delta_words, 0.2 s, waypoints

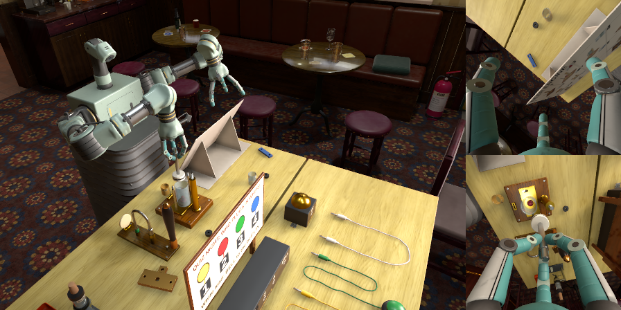R -238 763 1048, 7 100 -7, 31 -9 -95, 7, tips 0 -11 146, 9 5 146, -12 7 146. L -52 722 1449, 31 94 -11, -78 19 -59, 142, tips 0 82 147, 71 -41 147, -71 -41 147. Base. Camera 1085, -2 59 81, 100 3 0

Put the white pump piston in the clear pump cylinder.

R left 8 down 46 away 38 tipaway 1 ccw 1 open 4t500520488i475485481m524486482 L right 0 B500500500
